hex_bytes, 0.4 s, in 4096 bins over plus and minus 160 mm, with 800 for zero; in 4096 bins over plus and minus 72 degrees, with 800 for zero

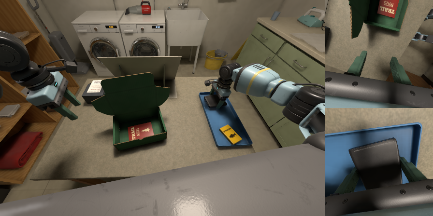R 320 547 492, -1 100 0, -17 0 98, 89. L -305 329 254, 14 99 1, 26 -2 -97, 54. Base. Head -10 52. Camera 576, 0 78 62, 100 0 0

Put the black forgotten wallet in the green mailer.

89E7B54CB8008008003D6800800800800800800824800800800800800
